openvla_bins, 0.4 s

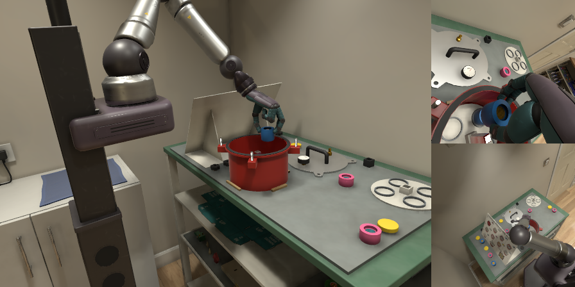R 174 -48 991, 5 97 23, 96 2 -28, 38, tips 15 19 124, 23 72 125, 6 72 125, -10 43 56, -22 42 51. Base. Camera 471, -8 -94 -33

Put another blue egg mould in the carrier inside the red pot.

118 136 132 128 126 127 61 128 128 128 128 128 128 128 128 128 128 128 128 128 128 128 128 128 128
